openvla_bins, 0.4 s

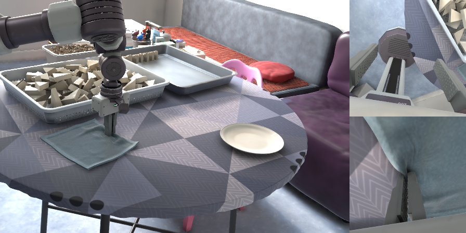R -199 60 1227, -10 90 43, -65 27 -71, 4. L -646 -282 1215, -10 90 43, 98 17 -14, 104. Camera 1347, 10 -90 -43

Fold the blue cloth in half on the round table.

127 122 123 128 128 128 8 128 128 128 128 128 128 255
